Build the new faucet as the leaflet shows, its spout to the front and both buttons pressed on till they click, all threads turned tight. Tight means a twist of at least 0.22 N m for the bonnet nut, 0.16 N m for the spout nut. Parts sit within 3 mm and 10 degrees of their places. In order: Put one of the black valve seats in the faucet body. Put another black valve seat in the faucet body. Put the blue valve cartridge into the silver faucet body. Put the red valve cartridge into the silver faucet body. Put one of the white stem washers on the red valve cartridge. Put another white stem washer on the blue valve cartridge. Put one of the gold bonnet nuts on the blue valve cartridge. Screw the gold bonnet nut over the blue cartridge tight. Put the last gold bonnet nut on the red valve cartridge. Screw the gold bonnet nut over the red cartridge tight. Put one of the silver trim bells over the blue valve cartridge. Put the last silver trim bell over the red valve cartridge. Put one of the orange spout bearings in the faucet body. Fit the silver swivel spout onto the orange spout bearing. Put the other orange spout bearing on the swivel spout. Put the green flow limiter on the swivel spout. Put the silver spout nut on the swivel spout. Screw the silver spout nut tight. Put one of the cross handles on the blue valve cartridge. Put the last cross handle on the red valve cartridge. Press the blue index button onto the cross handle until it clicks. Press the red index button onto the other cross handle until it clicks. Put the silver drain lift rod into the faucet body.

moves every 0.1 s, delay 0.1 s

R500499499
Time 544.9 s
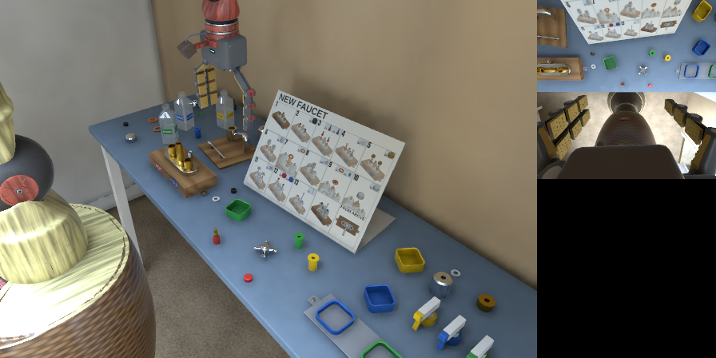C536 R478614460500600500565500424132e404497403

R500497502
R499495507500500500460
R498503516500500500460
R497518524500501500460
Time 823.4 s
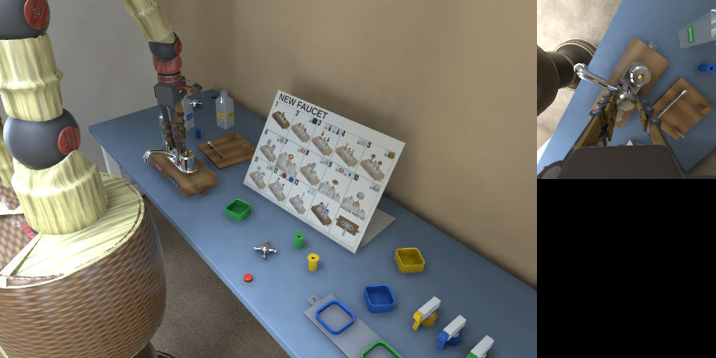C536 R432671535500600500538500592036e411518475

R499498502500560501500
R499498502501560500500
R499498502501560500500
R499498502501560500500
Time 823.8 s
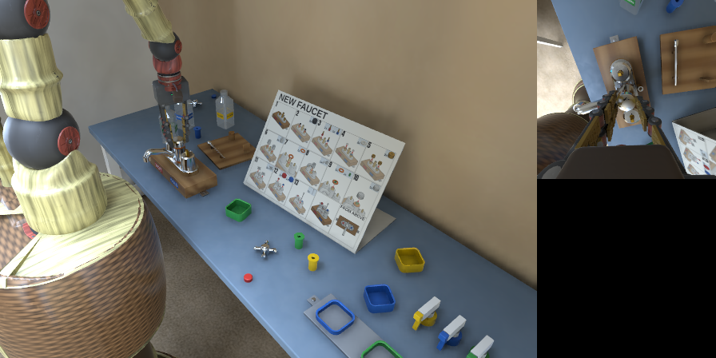C536 R432671535500600499594500535036e411518475

R499498503501560500500
R500498503501560500500
R500498503501560499500
R500498502501560499500
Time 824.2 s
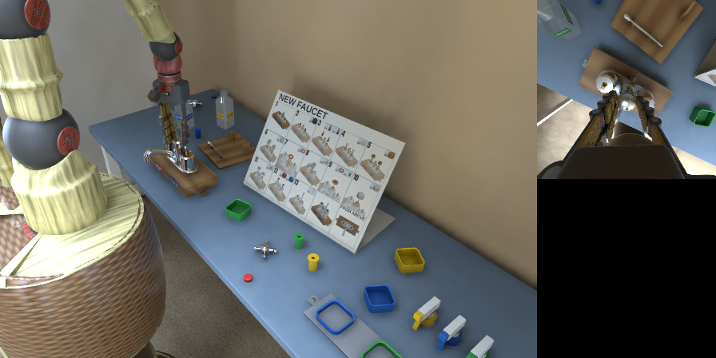C536 R432671535499600499589500455036e411518475

R500498502501559499500
R501498502501550499500
R501498502501540499500
R501497502500535499500
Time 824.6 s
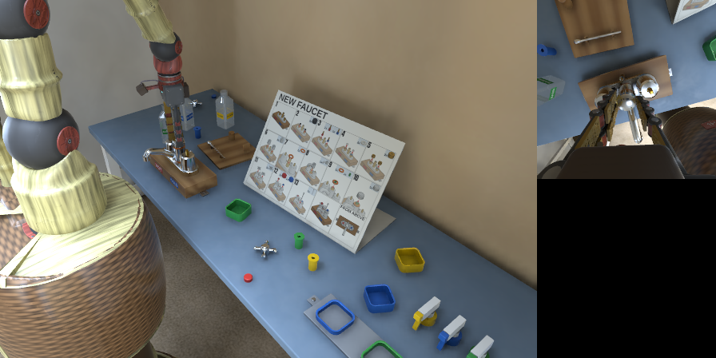C536 R431671535499600499533500406036e411518475

R501497502500534499500
R500497501501535499500
R499497502501533499500
R500497502501527500500
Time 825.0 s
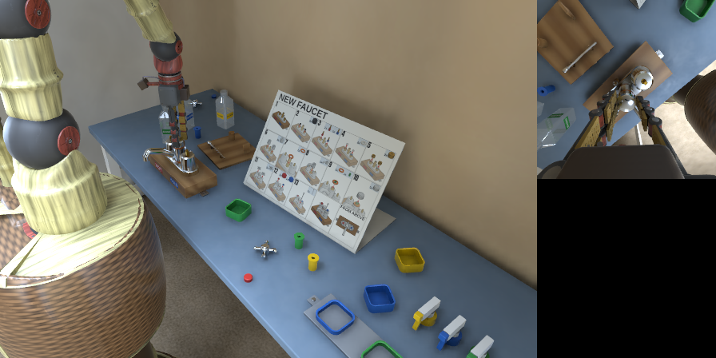C536 R432671535499600499488499401037e411518475

R501497501501520500500
R501498501501513500500
R500498501501509499500
R500498501501506500500
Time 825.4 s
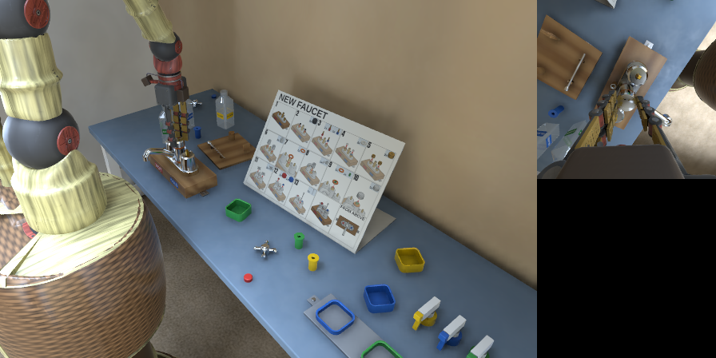C536 R432671535499600499462499407037e411518475

hold
hold
R500498501501501500510
R500498501501501500508
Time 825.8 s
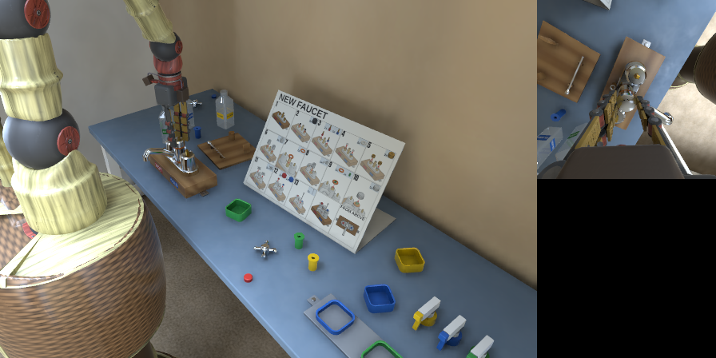C536 R432671535499600499458499409036e411518475

hold
hold
hold
hold
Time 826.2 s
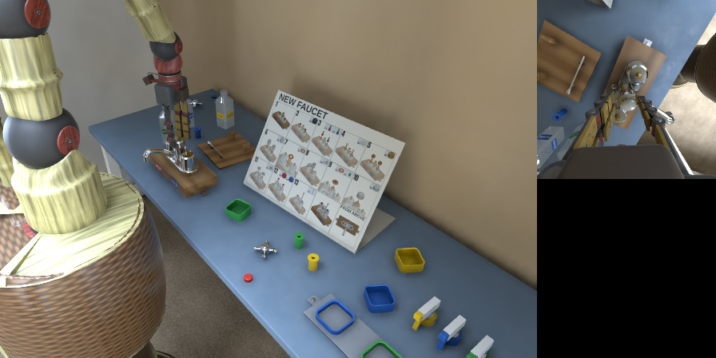C536 R432671536499600500458499409044e411518475

R500496497
R501489496
R504481493500498500517
R513478482500494500500
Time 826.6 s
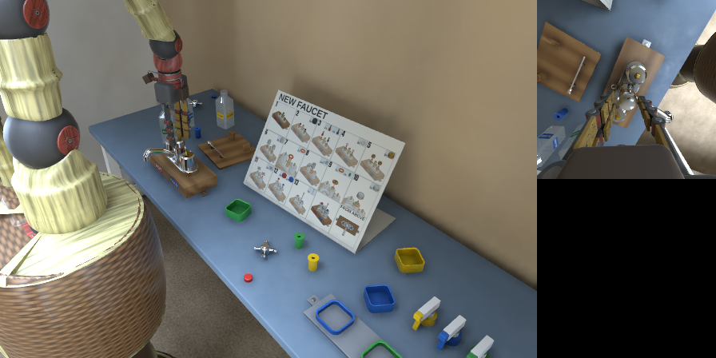C536 R432669535499600500458500409044e411517474

R522482470500489500500
R530491459500486500500
R534500455500485500500
R535506454500485499500
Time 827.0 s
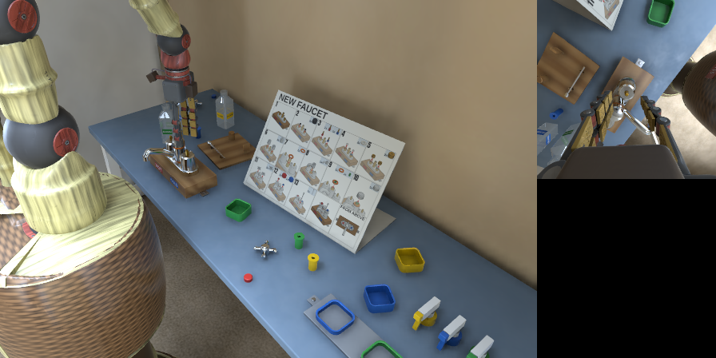C536 R441663523499600500472500404058e412513464

R535509454499485499500
R534509454499484499500
R535510454499484499500
R535510453500484499500
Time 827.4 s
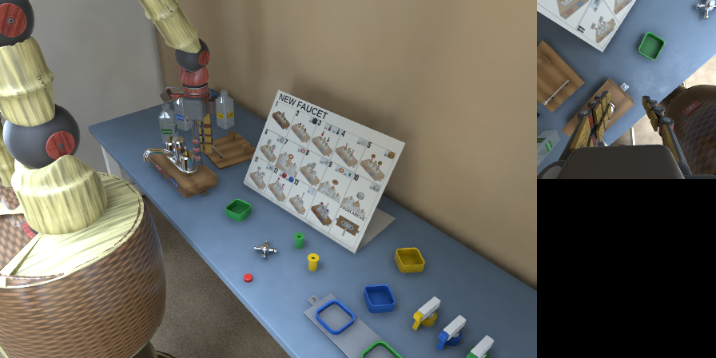C536 R455667505499600500493500400061e417512457

R535510453500485499500
R535509453499485499500
R535509454499484499500
R535510454499484499500
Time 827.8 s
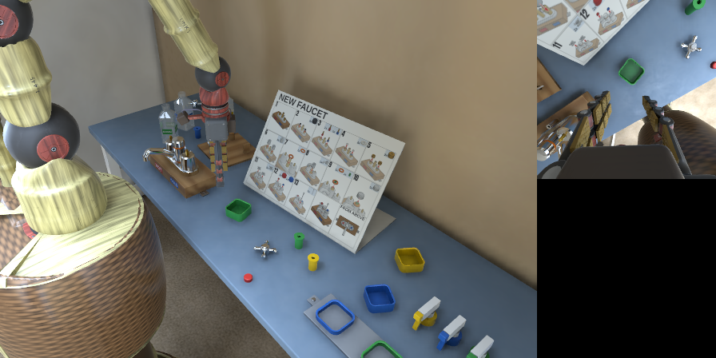C536 R469671487499600501515501401061e425514452

R535510454499484499500
R536510453499485499500
R536510453499485499500
R535513454499485499500
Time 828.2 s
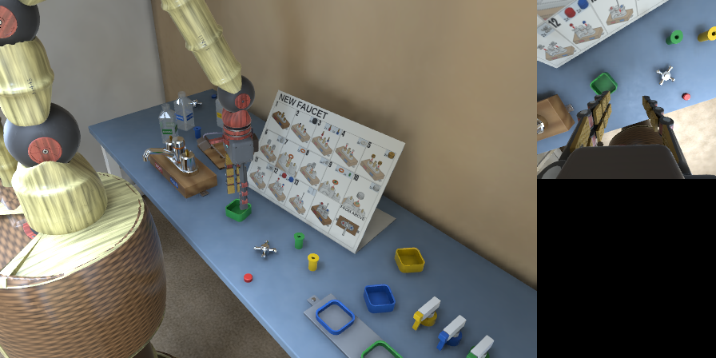C536 R484676468499600501536501407061e434516446

R533516457499484499500
R528521463499486499500
R522524470499488499500
R514523481499492498500
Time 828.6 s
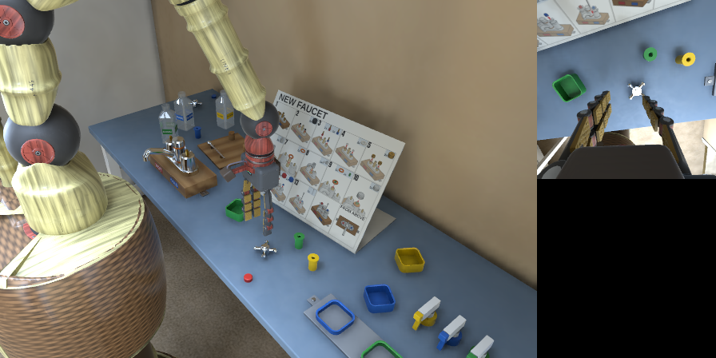C536 R497684451499600501555501417061e448523439

R507519491499495498500
R502513497
R500508500
R499503500
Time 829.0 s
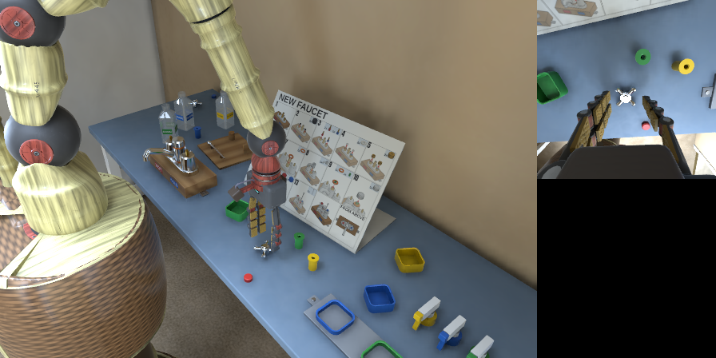C536 R499691448500600500559500419061e453527438

R499500500500500500500
hold
hold
hold
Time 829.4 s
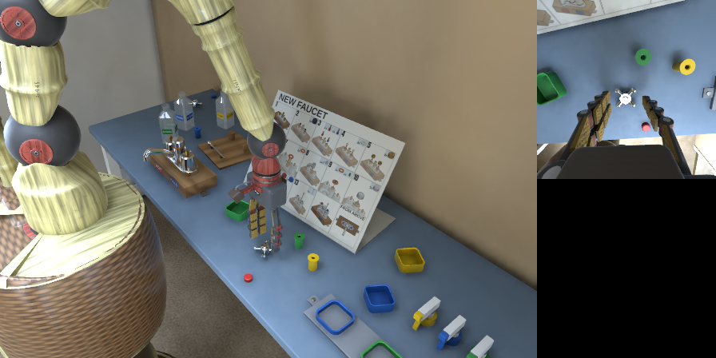C536 R499691448500600500559500419061e454528438

hold
hold
R498499501
hold
hold
R498498500
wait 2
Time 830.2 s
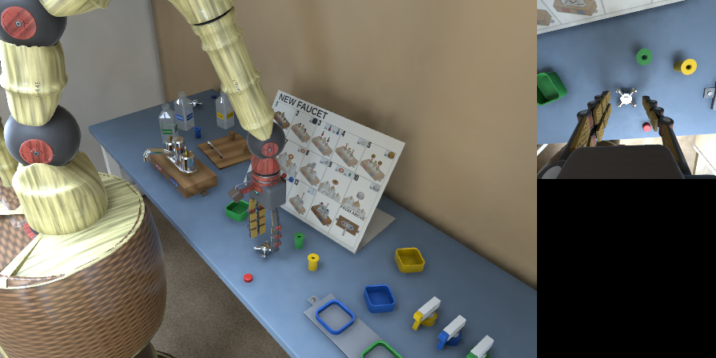C536 R499691449500600500559500419061e454528439

R497505501500501500489
R496513502
R496517501
R498515500
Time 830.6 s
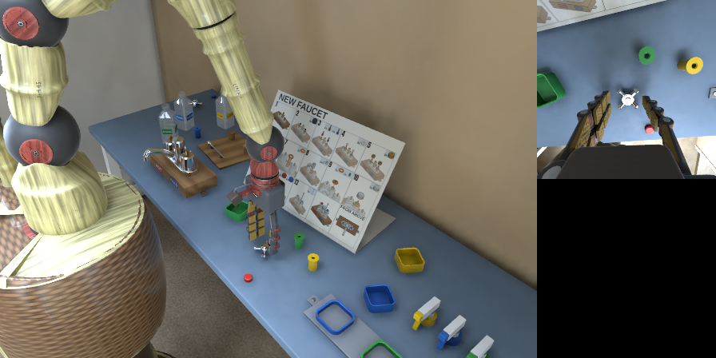C536 R498695449499600500558500419059e455530439

R499508500
hold
hold
R499498500500500499481
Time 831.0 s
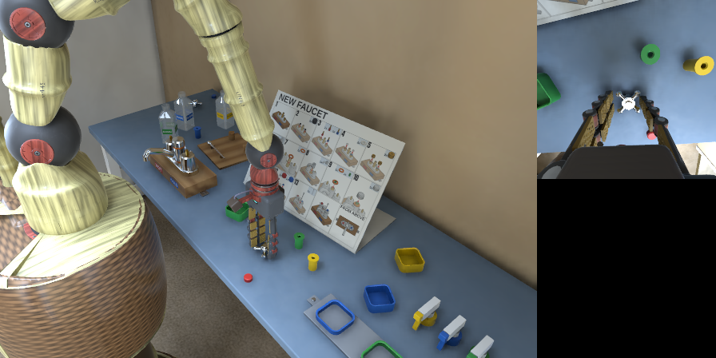C536 R498698449499600500558500419050e458533440

hold
hold
hold
hold
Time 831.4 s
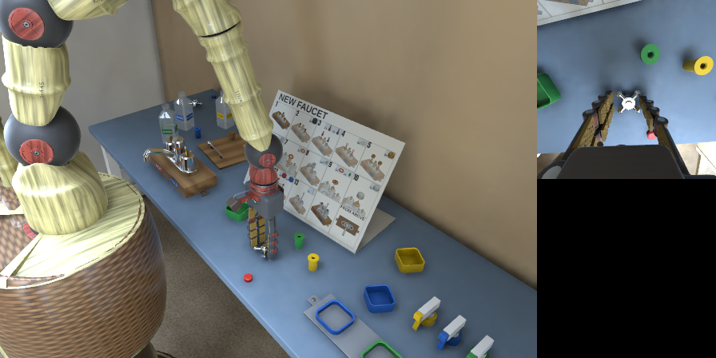C536 R498698449500600500558500419048e458532440

hold
hold
hold
hold
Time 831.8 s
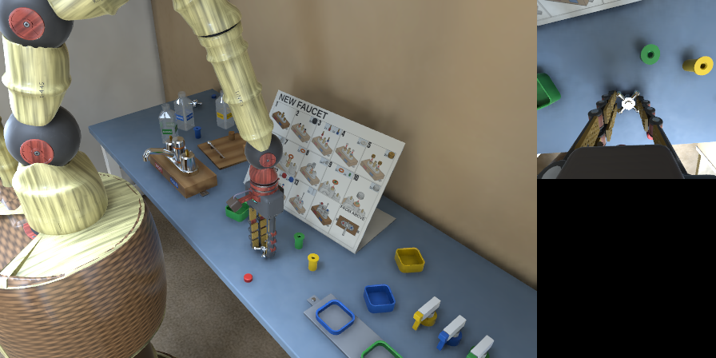C536 R498698449500600500558500419038e458532440

R499498500500500500490
R499497500
R498489501500499500500e492495499
R496480503500497500500e486489499
R492474507500491500500e481485501
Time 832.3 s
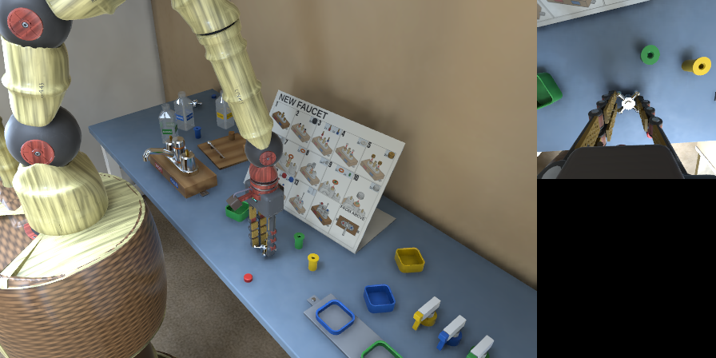C536 R498696449500600500559500419038e456532440

R489474512500484500500
R486478517500480500500
R485481519500479500500
R483483520500479501500
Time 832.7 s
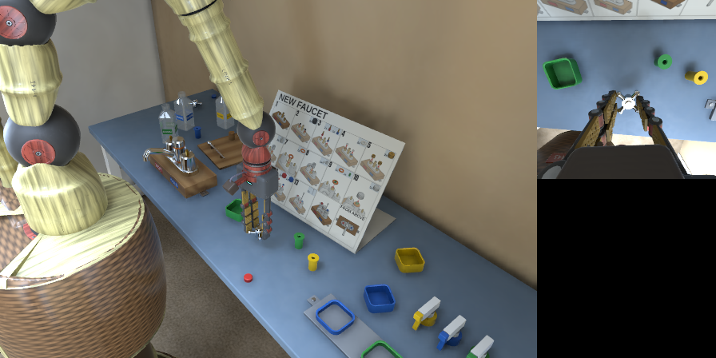C536 R493687455500600500575499434037e448525441

R483485521500480501500
R482487522501480501500
R482489522501480500500
R481490522501480500500
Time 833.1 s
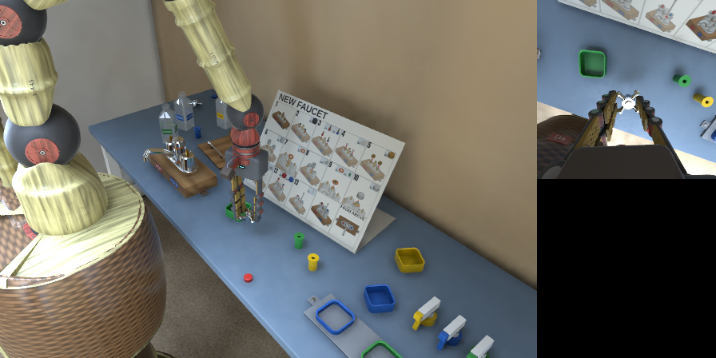C536 R487682464500600500591500458037e441521444

R481491522500480500500
R481491522500480501500
R482491523501479501500
R482490523501479501500
